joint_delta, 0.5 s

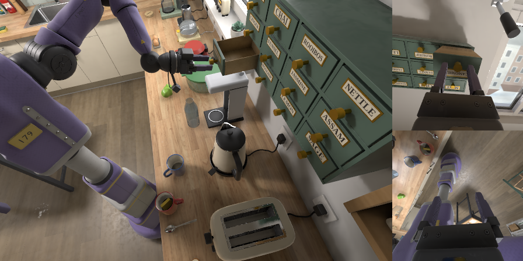R joints 104 53 -67 118 -65 115 -109, 264 -162 573, 0 0 -100, 0 -100 0, 68. L joints -2 114 -37 125 -2 -67 -47, 322 460 478, 69 68 -26, -70 71 0, 38. Torso joints 728. Camera 609 22 886, -36 41 -84, 84 54 -10

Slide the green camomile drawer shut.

R500499500499499500500500 L450433603358518591422497
